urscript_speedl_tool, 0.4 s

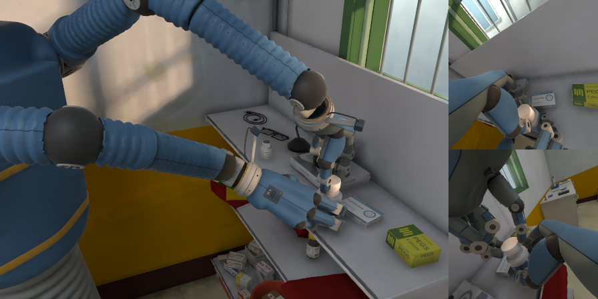R 260 658 924, 70 57 43, 52 0 -85, 57, tips 26 32 198, 41 115 200, 11 115 199, -19 66 92. L 268 571 930, 0 100 0, -55 0 -84, 44, tips 26 -38 198, 42 -108 199, 10 -109 199, -18 -69 90. Camera 710, -1 46 89, 100 2 0

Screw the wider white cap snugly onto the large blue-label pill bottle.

speedl(in_tool([0.000, 0.000, 0.000, 0.00, 0.00, 0.00]), a=5) # right
rq_move(184) # right
set_thumb([0.000, 0.000, 0.000]) # right
set_index([0.000, 0.000, 0.000]) # right
set_middle([0.000, 0.000, 0.000]) # right
set_ring([0.000, 0.003, -0.003]) # right
speedl(in_tool([0.007, -0.006, 0.006, 0.00, 0.00, -0.36]), a=5) # left
rq_move(206) # left
set_thumb([0.000, 0.000, 0.000]) # left
set_index([0.000, 0.000, 0.000]) # left
set_middle([0.000, 0.000, 0.000]) # left
set_ring([0.000, 0.000, 0.000]) # left
